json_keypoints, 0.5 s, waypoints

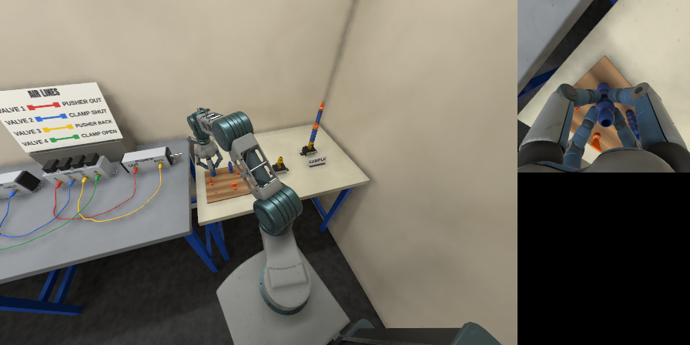R 687 19 90, 0 1 -100, -22 -98 0, 24, tips 0 -20 157, 22 0 157, 0 24 157, -21 0 157. Base. Camera 9 123 742, 58 -34 -74, -50 -86 0
{"arm": {"points": [686.9, 18.0, 209.8, 691.4, 40.3, 89.9, 681.7, -2.9, 89.7], "thumb": [0.0, -19.6, 156.9], "index": [22.0, 0.0, 157.1], "middle": [0.0, 23.6, 157.2], "ring": [-20.9, 0.0, 157.1]}, "base": [0.0, 0.0, 0.000]}

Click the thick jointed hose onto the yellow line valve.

{"arm": {"points": [686.7, 17.9, 234.9, 689.6, 32.8, 115.0, 683.2, 4.3, 114.8], "thumb": [0.0, 1.6, 145.3], "index": [-7.3, 0.0, 138.3], "middle": [0.0, -8.7, 138.3], "ring": [10.1, 0.0, 138.2]}}
